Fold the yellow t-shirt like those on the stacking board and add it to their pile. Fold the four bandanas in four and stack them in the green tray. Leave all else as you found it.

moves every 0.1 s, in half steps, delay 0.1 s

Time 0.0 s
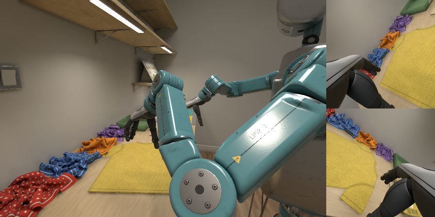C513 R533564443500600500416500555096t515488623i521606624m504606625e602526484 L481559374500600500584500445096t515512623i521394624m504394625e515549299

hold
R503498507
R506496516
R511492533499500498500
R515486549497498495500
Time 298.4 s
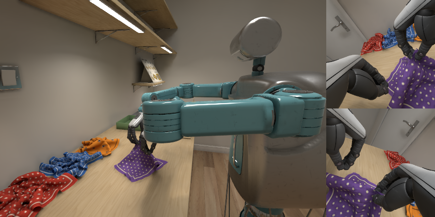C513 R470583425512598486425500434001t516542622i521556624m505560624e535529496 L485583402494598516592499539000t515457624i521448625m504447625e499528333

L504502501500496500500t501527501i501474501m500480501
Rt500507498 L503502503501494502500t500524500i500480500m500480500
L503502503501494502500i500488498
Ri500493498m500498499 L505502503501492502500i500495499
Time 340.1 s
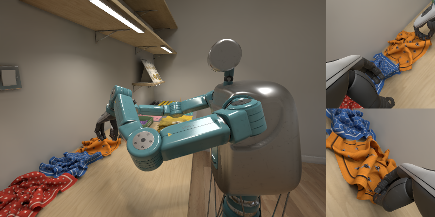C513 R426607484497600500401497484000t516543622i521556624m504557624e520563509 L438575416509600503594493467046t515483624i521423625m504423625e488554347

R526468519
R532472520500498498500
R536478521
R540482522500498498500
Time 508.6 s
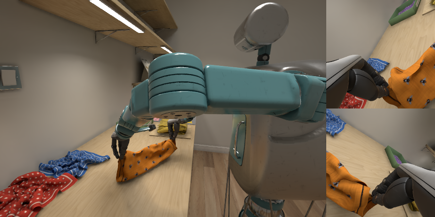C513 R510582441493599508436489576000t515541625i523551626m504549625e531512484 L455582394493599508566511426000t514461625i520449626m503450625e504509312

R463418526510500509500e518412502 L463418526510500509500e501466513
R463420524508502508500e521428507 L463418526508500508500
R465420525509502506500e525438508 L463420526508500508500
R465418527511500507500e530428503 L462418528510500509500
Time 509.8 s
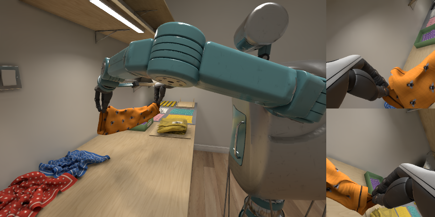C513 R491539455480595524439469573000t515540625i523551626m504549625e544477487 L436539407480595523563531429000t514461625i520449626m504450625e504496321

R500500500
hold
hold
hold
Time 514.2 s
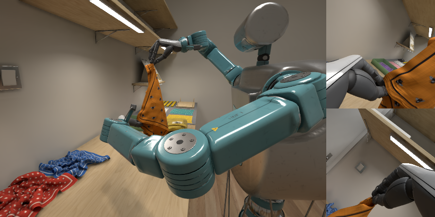C513 R487491426439579496421439495000t514540625i522550625m504550625e562467498 L472557414562534571574505433000t514461625i520450626m504450625e509541311

hold
hold
hold
hold
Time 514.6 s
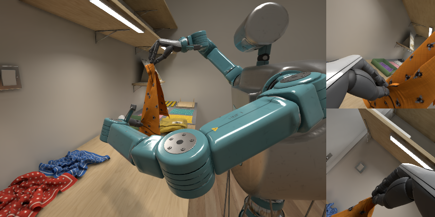C513 R487491426439579496421439495000t514540625i522550625m504549625e562467498 L472557414562534571574505433000t514461625i520450626m504450625e509541311

hold
hold
hold
hold
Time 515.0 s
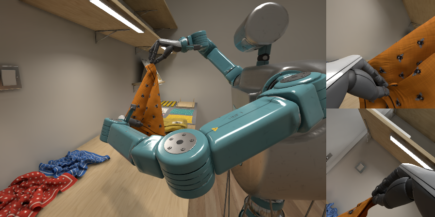C513 R487491426439579496421439495000t514540625i522550625m504550625e562467498 L472557414562534571574505433000t514461625i520450626m504450625e509541311

hold
hold
hold
hold
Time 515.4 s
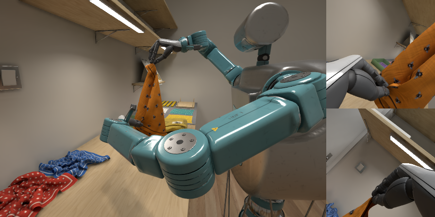C513 R487491426439579496421439495000t514540625i522550625m504550625e562467498 L472557414562534571574505433000t514461625i520450626m504450625e509541311

hold
hold
hold
hold
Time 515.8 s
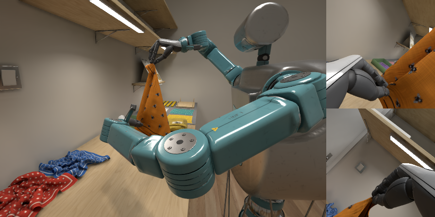C513 R487491426439579496421439495000t514540625i522550625m504550625e562467498 L472557414562534571574505433000t514461625i520450626m504450625e509541311

hold
hold
hold
hold
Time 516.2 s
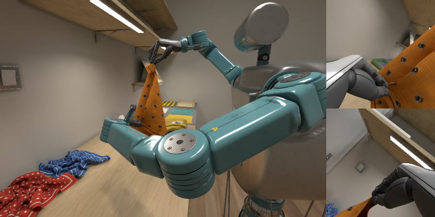C513 R487491426439579496421439495000t514540625i522550625m504550625e562467498 L472557414562534571574505433000t514461625i520450626m504450625e509541311

hold
hold
hold
hold
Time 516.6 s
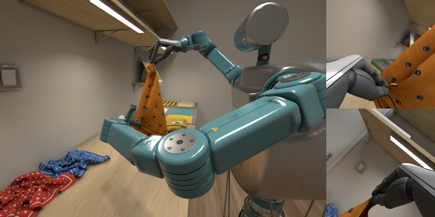C513 R487491426439579496421439495000t514540625i522550625m504550625e562467498 L472557414562534571574505433000t514461625i520450626m504450625e509541311

hold
hold
hold
hold
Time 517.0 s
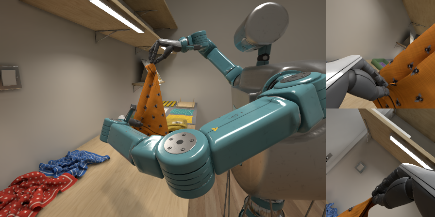C513 R487491426439579496421439495000t514540625i522550625m504550625e562467498 L472557414562534571574505433000t514461625i520450626m504450625e509541311

hold
R501500502500504500500 L495498497497500503500
R504502507500508498500 L489496493494500507500
R507504512499512496500 L480494487491498510500
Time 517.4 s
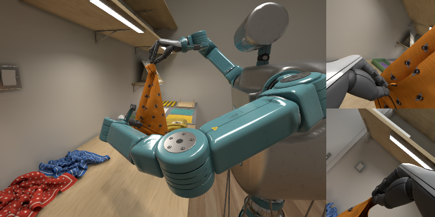C513 R487491427439579498421439497000t514540625i522550625m504549625e562467498 L471557414561536571574505433000t514461625i520450626m504450625e509541311

R509506514497516495500 L473490483490496516500
R510508519497522493500 L465486481487496521500
R509512521500526492500 L461484481482498524500
R509514525500526492500 L460482480482496524500
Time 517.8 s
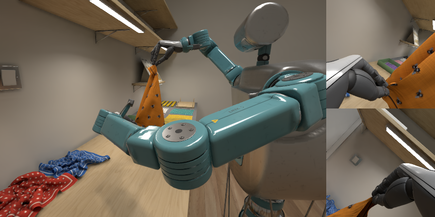C513 R489492430442582504419442508000t514540625i523550625m504549625e562465496 L465556410554549568575509434000t514461625i520450626m504450625e508536310

R507518524498526491500 L461478483482496524500
R506522526497526493500e498488481 L462478485482496524500
R504524526497528493500 L464478487482496524500
R504524526498528491500 L465478490482496524500
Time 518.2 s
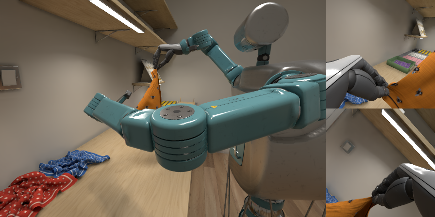C513 R491496436449585513419447524000t514540625i523550626m504549625e562463493 L457552406543566562574514435000t514461625i520450626m504450625e506528310

R502526525498526491500 L466476494483496527500
R502528525498526491500 L469474499483496527500
R502528525498526491500 L470474503482496524500
R500530525498526491500 L474474506482498524500
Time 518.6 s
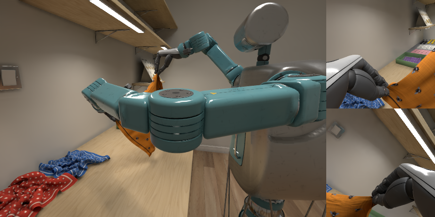C513 R492502441457588521422452540000t514540625i523550626m504549625e559462489 L449547405527580554573519435000t514461625i520450626m504450625e504521312

R500532527496524493500 L475474509481498526500
R497536528496520493500 L473472510483498527500e496456518
R495540530496518493500 L474468512484498525500
R493546531494518492500e487514503 L474468512484498525500
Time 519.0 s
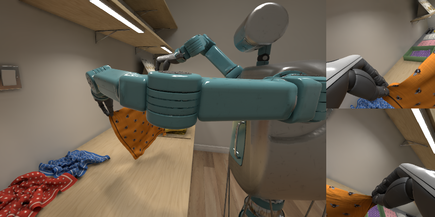C513 R492509447466591525427458554000t515540625i523550626m504549625e556464488 L443542406511589543570524433000t514461625i520449626m504450625e503513316

R493550531494518492500 L474466514483498527500
R491552531494518492500 L474464514483496527500
R488554532496518493500 L476464515484496525500
R487550528495516495500 L478468515484498523500
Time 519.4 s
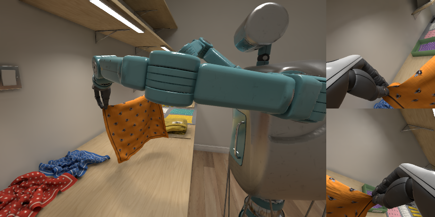C513 R490520454474594524433465565000t515540625i523550626m504549625e553468489 L437535409493594532567528431000t514461625i520449626m504450625e502505321

R490544524495514497500 L482472514487500520500
R494534517497510497500 L487478511490500514500
R495524513499508498500 L492486506494498509500
L495492503497498505500
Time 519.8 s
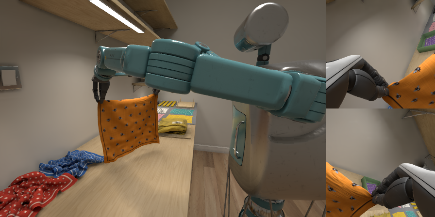C513 R488528458479595524438468572000t515541625i523550626m504549625e549473491 L433530411481595524563531429000t514461625i520449626m504450625e502500326

hold
hold
hold
hold
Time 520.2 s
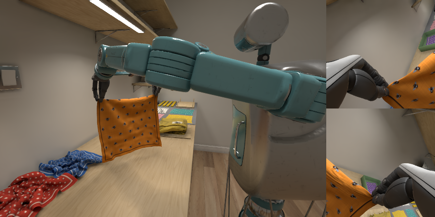C513 R488529459480595524439469573000t515541625i523550626m504549625e549474491 L433529411479595523563531429000t514461625i520449626m504450625e502499327

hold
hold
hold
hold
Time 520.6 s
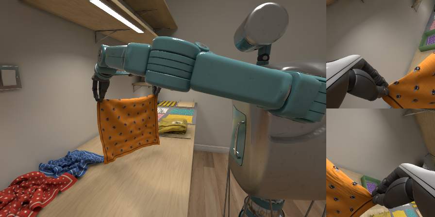C513 R488529459480595524439469572000t515541625i523550626m504549625e549474491 L433529411480595523563531429000t514461625i520449626m504450625e502499327

hold
hold
hold
hold
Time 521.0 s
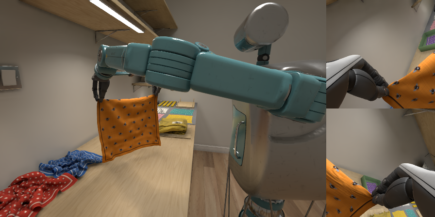C513 R488529459480595524439469572000t515541625i523550626m504549625e549474491 L433529411480595523563531429000t514461625i520449626m504450625e502499327

hold
hold
hold
hold
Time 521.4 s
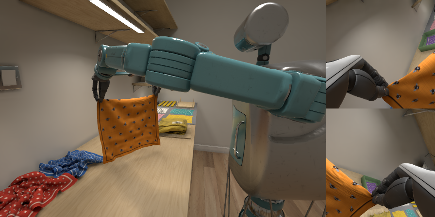C513 R488529459480595524439469572000t515541625i523550626m504549625e549474491 L433529411480595523563531429000t514461625i520449626m504450625e502499327

hold
hold
hold
hold
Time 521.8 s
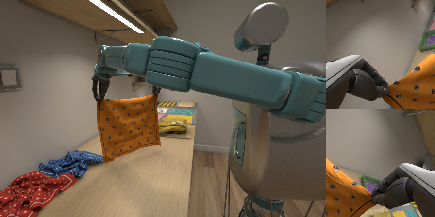C513 R488529459480595524439469572000t515541625i523550626m504549625e549474491 L433529411480595523563531429000t514461625i520449626m504450625e502499327

hold
R502506499499500498500 L502506499
R505512495 L505512495499502498500
R509520490497500497500e496500493 L509520490497502497500
R512526484495500497500 L512526484495500495500
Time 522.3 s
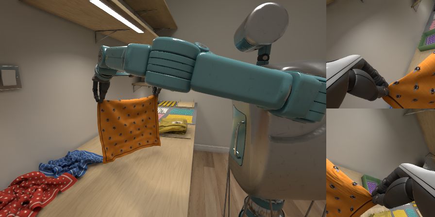C513 R488530459480595523438470573000t515541625i523550626m504549625e548474491 L433530411480595523563531429000t514461625i520449626m504450625e502499326

R518530477495498495500 L517532479495500495500
R523532473495498495500 L523532475495500495500
R526528467493500494500 L526528469493500494500
R529524466493500494500 L529522466493500494500
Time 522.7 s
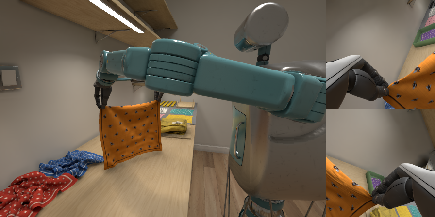C513 R492536454483597520437474573000t515541625i523550626m504549625e546475489 L437536407483597520564526428000t514461625i520449626m504450625e503501322

R529520464493500494500 L531520464495500495500e511490462
R531518464493500494500e494488474 L531520464495500495500e511492462
R531518464495500495500e497478469 L531518464493500494500
R531518464495500495500e495484470 L531518464493502494500
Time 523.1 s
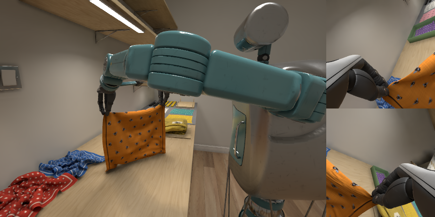C513 R498541446487598515436480574000t515541625i523550626m504549625e544475485 L443541399487598516565521427000t514461625i520449626m504450625e505500314

R529522466493500494500 L529520464493500494500
R528524468493500494500 L529526466493500494500
R528526468493500494500 L528528468495500495500
R526528467493500494500 L528530470495500495500
